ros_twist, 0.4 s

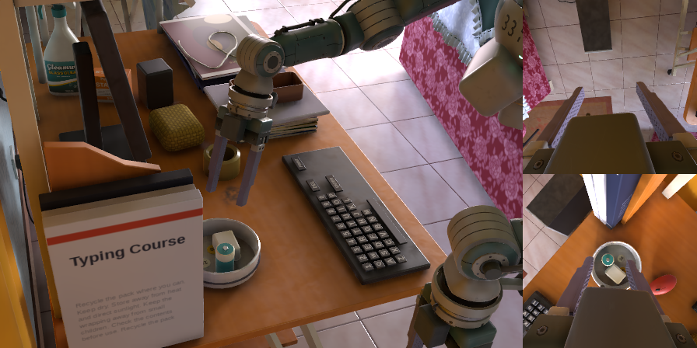R 513 -141 194, 29 22 -93, 60 -80 0, 50. L 397 295 216, 0 0 -100, 0 -100 0, 80. Camera 775 641 870, -30 -73 -61, -94 34 5

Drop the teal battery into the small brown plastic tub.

right_twist: {linear: {x: 0.001, y: 0.000, z: -0.096}, angular: {x: 0.00, y: 0.00, z: 0.00}}
right_gripper: {position: 0.050}
left_twist: {linear: {x: 0.001, y: 0.000, z: -0.098}, angular: {x: 0.00, y: 0.00, z: 0.00}}
left_gripper: {position: 0.080}
